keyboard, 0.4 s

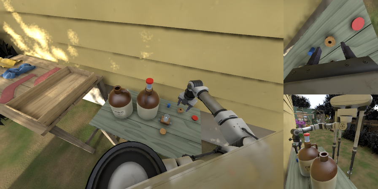R 315 609 407, 0 100 0, 66 0 -75, 64. Camera 687, 0 75 66, 100 0 0

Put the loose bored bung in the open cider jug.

> a2 f25 w4
